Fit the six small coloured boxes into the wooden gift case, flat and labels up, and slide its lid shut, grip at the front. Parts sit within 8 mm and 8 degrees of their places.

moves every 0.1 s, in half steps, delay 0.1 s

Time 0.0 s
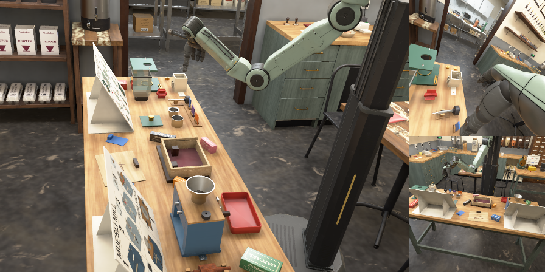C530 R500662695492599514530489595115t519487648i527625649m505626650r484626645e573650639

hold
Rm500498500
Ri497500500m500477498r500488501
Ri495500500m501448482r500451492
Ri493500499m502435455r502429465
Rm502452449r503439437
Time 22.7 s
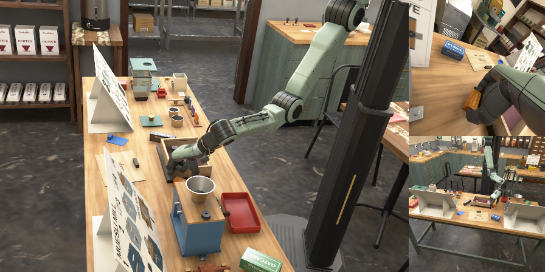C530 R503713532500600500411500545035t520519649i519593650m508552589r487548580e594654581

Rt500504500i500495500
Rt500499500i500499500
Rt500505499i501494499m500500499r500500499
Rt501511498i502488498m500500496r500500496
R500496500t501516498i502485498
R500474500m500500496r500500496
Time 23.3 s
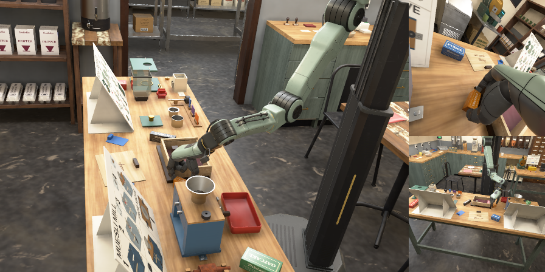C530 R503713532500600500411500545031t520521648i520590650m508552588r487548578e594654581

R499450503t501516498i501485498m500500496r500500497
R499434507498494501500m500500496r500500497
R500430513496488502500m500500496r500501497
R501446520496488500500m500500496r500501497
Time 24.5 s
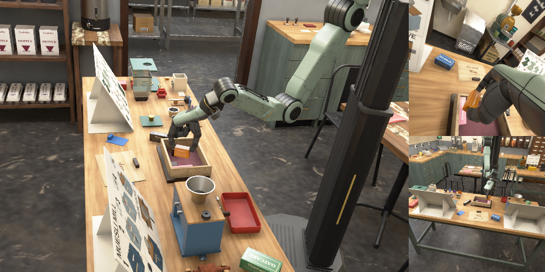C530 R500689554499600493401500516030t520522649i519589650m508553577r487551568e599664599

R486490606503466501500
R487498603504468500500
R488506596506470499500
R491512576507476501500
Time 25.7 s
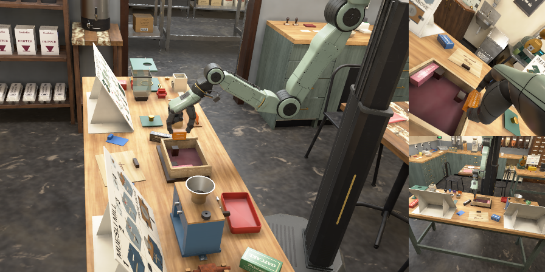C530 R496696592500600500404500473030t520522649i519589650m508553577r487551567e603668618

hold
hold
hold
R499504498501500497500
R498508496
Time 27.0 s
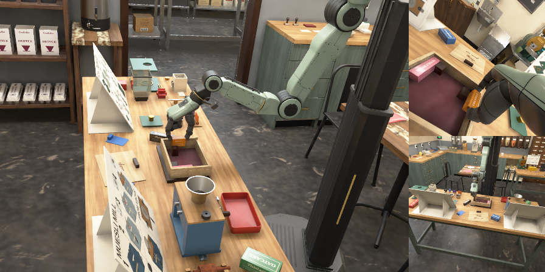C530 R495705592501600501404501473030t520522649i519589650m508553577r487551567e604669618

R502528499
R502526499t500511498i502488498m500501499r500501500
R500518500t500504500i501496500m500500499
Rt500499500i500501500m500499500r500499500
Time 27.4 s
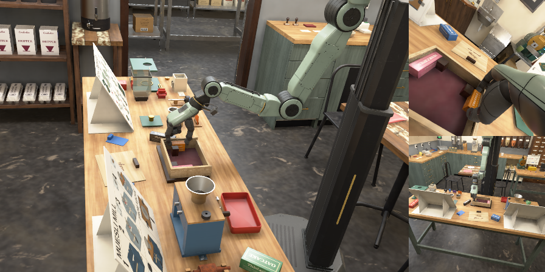C530 R496711591501600501404501473031t520522649i519589650m508554576r487551567e606669618

Rm500499501r500499500
hold
Rt500499500i500501500
Rt500497500i500503500
Rt500495500i500506500m500500504r500499503
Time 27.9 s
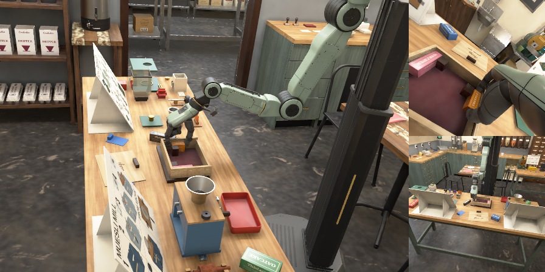C530 R495711592501600501404501473033t520520649i519591650m508553577r487550567e606669618

Rt500496500i500504500m500500507r500499506
Rt500499500m500500507r500497508
R503498501498500505500m500500507r500499507
R505496502496500513500m500500506r500500506
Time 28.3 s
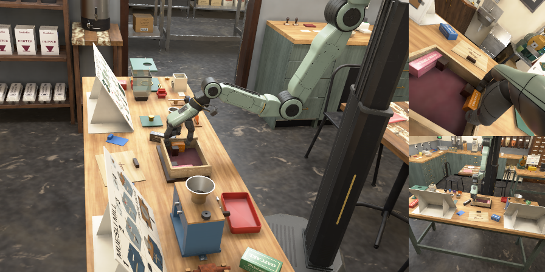C530 R495711592501600501404501473040t519516649i519596650m508553583r487549573e606669618

R507496501495500521500
R509494500493500526500r500500503
R510494502492500529500m500500501
R508494503491500531500
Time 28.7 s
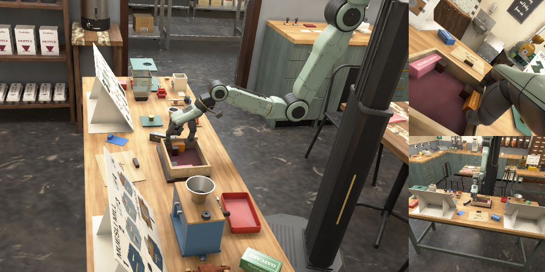C530 R496710591487599496405486473039t519516649i519596650m508553589r487549579e615672620

R507494501492500529500
R507494501493500526500
R499496498494500519500
R487500496496500511500
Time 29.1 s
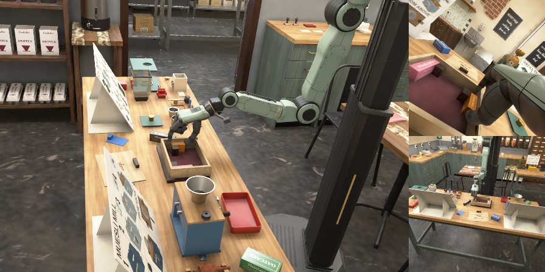C530 R497708592466594491410465474039t519516649i519596650m508553589r487548580e627674622

R474502493
R470502490
R471500492
R474498493
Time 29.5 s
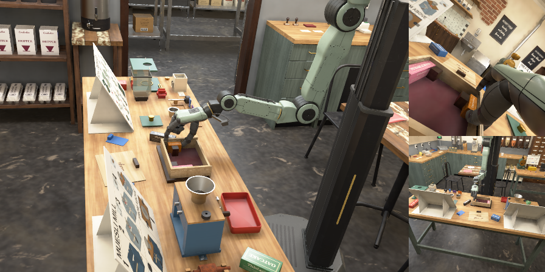C530 R492708590462592489412460475039t519516649i519596650m508553589r487548580e624674621

R482500496
R492500497
hold
R503500501
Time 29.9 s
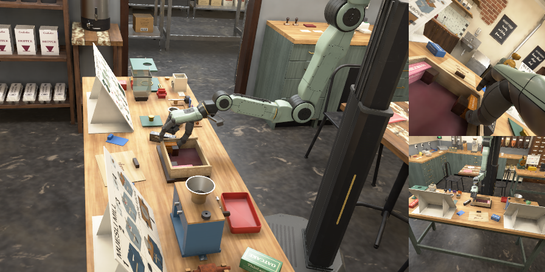C530 R488708589462592489412461475039t519516649i519596650m508553589r487548580e620673621

Rt500501500
hold
hold
R501476502
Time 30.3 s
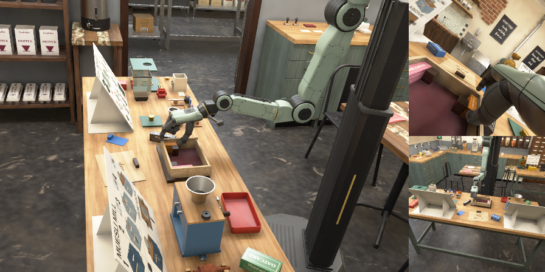C530 R489708589462592489412460475039t519516649i519596650m508553589r487548580e620673621

R503452501t500498500i500502500
R504442491493498499500t500496500i500504500
R508444476484494495500
R513454455476492492500
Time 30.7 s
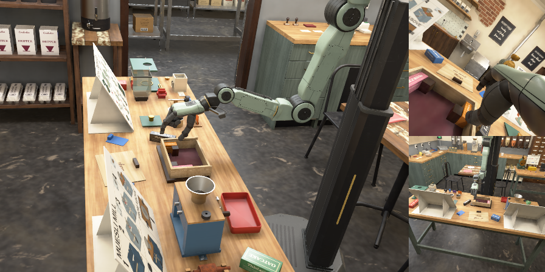C530 R489698588463592485412460475043t519514649i519599650m508553589r487548580e620673621

R516466434470490488500
R521476418469488487500
R522484411468488489500
R524494405468490489500
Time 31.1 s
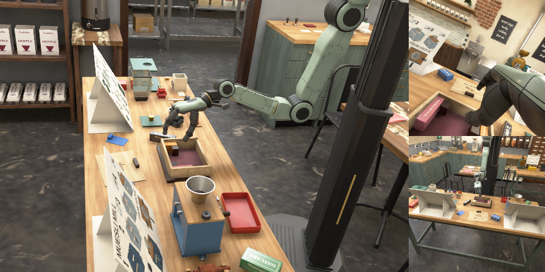C530 R494691571472589463410462477045t519513649i519600650m508553589r487548580e618673620

R524498405470492488500
R525500402470494490500
R524502405470494490500
R522502415473494491500
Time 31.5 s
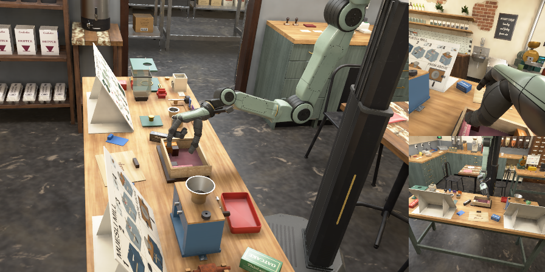C530 R499690552480581445409464480045t519513649i519600650m508553589r487548580e617672617

R519502426479496493500
R516502443484498495500
R511500459487498497500
R509500464490498498500
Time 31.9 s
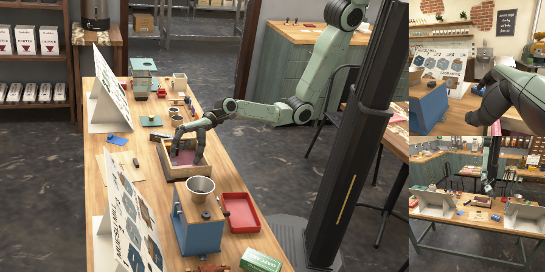C530 R504690534487572431407467483045t519513649i519600650m508553589r487548580e617672615

R509502464489498496500
R509502464489498496500
R508500467492498497500
R505500479495500498500
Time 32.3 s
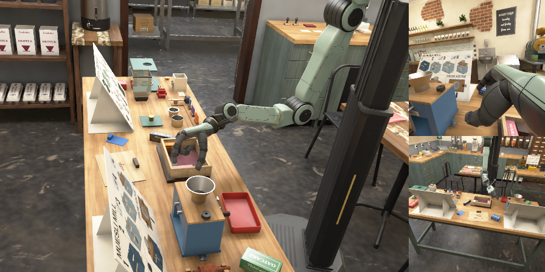C530 R506690526490567426407468483045t519513649i519600650m508553589r487548580e616672613

R502500495
hold
hold
B501500499
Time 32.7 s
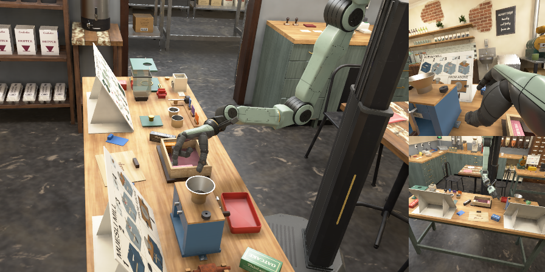C530 R506690524490565425407468484045t519513649i519600650m508553589r487548580e616672612

B508500493
B521500481
R496502502 B534499469
R491504504 B543498461
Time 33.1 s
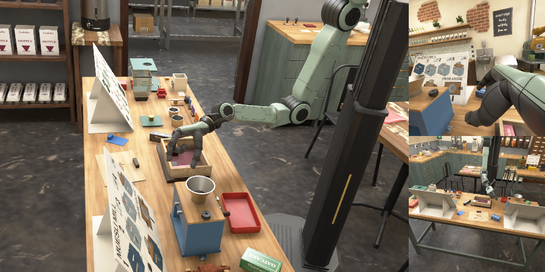C530 R501689528488565425406467487045t519513649i519600650m508553589r487548580e611672614

B547498458
R497500504 B544498462
B536499468
B523499480
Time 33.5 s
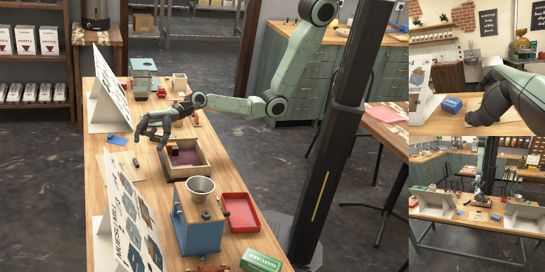C530 R470690553479565427405468498045t519513649i519600650m508553589r487548580e592672624

R507496496
R506498495
R506498495
hold
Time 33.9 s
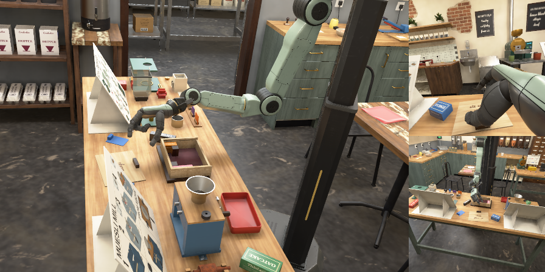C530 R463690560477565428405468501045t519513649i519600650m508553589r487548580e586672627

hold
hold
hold
hold
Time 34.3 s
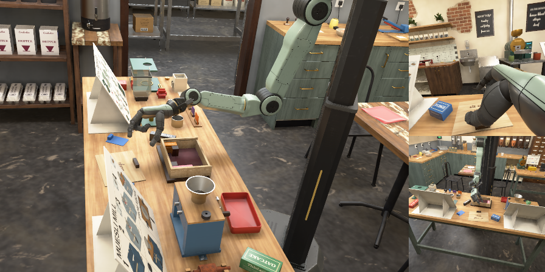C530 R463690560477565428405468502045t519513649i519600650m508553589r487548580e586672627

R496498478503502496500
R487498455504504491500
R481498431508506485500
R482498415510506479500
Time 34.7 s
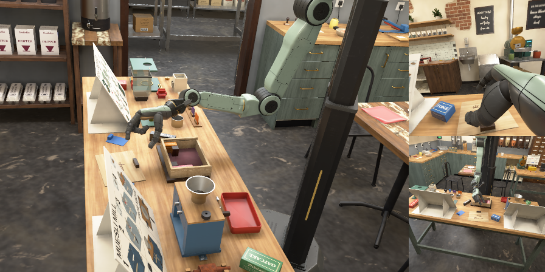C530 R461690554479568430404473503045t519513649i519600650m508553589r487548580e584671625

R482498406510506479500
R483502408511506481500
R484508410513506480500
R485514416513504480500
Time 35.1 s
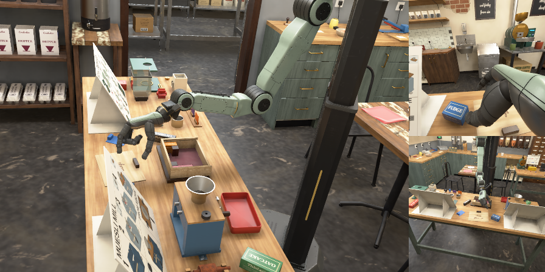C530 R458691533487576436401487505045t519513649i519600650m508553589r487548580e572665614

R489522434512504483500
R494528456509502487500
R496528478505502493500
R498524492
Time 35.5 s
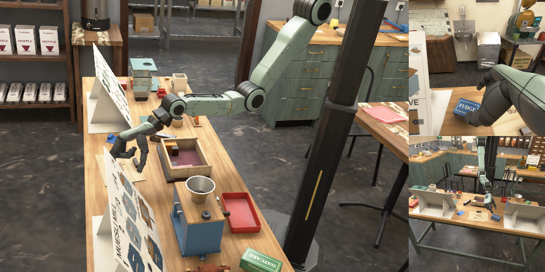C530 R456697520495581442400499507045t519513649i519600650m508553589r487548580e562657602

R500512500502500499500
R501504502
hold
hold
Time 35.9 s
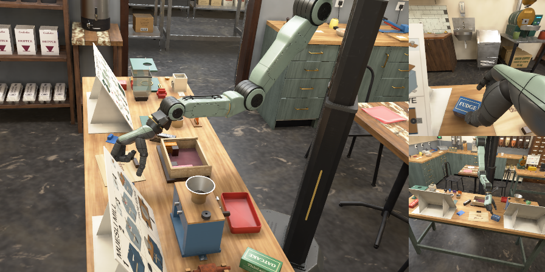C530 R456699520496582443400500507045t519513649i519600650m508553589r487548580e561655601

R500516491
R499532480
R498538474
R498536474
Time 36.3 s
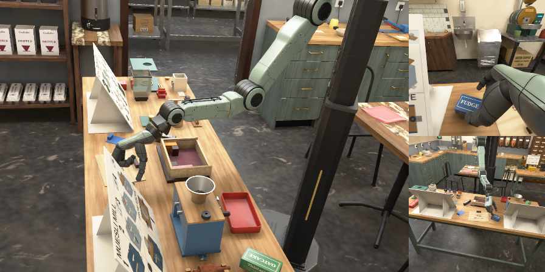C530 R456703518496582443400500507045t519513649i519600650m508553589r487548580e560654600

R499532480
R499526489t500503500i500499500
R498522496t500506500i500496500
R501522502
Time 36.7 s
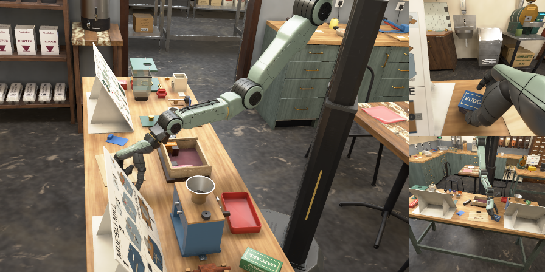C530 R455710514496582443400500507044t519513649i519600650m508553589r487548580e558651596

R501514502t500505500i500495500
Rt500504500i500495500
Rt500504500i500495500
Ri500495500
